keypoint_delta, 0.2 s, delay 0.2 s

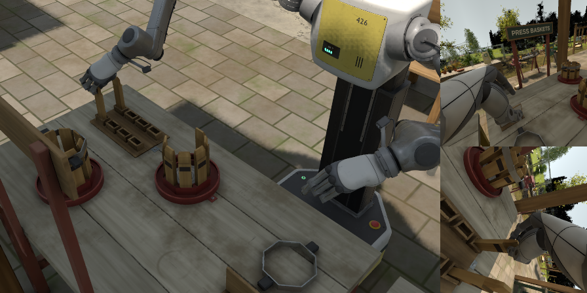R -408 895 1313, -41 82 41, -70 0 -71, 5, tips 18 44 132, 25 66 134, 6 65 133, -11 76 131. L 214 746 705, -50 83 23, 79 33 51, 24, tips 14 -22 134, 17 -79 135, 7 -47 80, -11 -44 71. Base. Camera 1048, 0 66 75, 100 -1 0

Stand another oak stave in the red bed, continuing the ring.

R524449482493499493501499499t503514494i499493498m500493497r500501500 L500500500503501502496498498t500499500i500501500m500500500r500500500 B500500500
